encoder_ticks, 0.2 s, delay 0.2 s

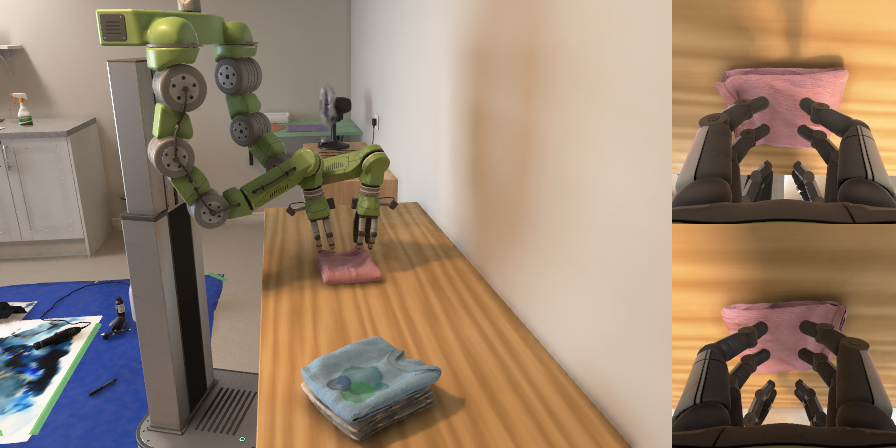R joints -39 -13 29 97 129 130 62, 394 31 94, 18 5 -98, -31 95 -1, 34, tips 18 -25 147, 18 25 147, -18 25 146, -18 -25 146. L joints -16 12 23 72 125 147 -115, 506 67 93, -10 -4 -99, 31 -95 1, 33, tips 18 24 146, 18 -25 147, -18 -25 147, -18 25 147. Torso joints 784. Base. Camera 721 -1419 688, -19 92 -34, 98 20 -1
1608,1903,2375,3156,3515,3525,2756,34,18,-25,147,18,25,147,-18,25,146,-18,-25,146,1871,2188,2306,2872,3465,3720,744,33,18,24,146,18,-25,147,-18,-25,147,-18,25,147,784,0,0,2048

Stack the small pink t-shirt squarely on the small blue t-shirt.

1723,1915,2381,3119,3557,3553,2645,34,18,-25,147,18,26,147,-18,25,146,-18,-25,146,1811,2290,2230,2802,3507,3628,865,34,18,25,147,18,-25,147,-18,-25,147,-18,25,147,784,0,0,2048
